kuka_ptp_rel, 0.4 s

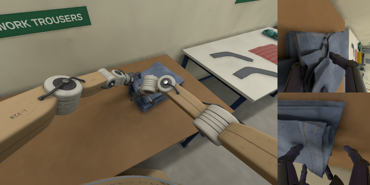R joints 52 -9 -47 52 -36 -60 -43, 551 20 874, 48 19 -86, -57 81 -14, 108, tips 0 -62 146, 0 62 147. L joints 73 -3 -115 26 -9 6 -92, 673 41 891, 66 -46 -60, 36 -51 78, 18, tips 0 18 145, 0 -16 145. Torso joints 548. Base. Head 3 49. Camera 98 5 1415, 66 4 -75, 6 -100 0

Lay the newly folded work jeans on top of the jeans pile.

R: GRIP(92.7)
R: SET_thumb({thumb_x 0.0, thumb_y -1.0, thumb_z -0.7})
L: PTP_REL {A1 1.55, A2 1.53, A3 0.14, A4 4.01, A5 -1.56, A6 -1.90, A7 0.34}
L: GRIP(47.4)
L: SET_thumb({thumb_x 0.0, thumb_y 7.4, thumb_z 0.1})
L: SET_index({index_x 0.0, index_y -13.3, index_z 0.6})
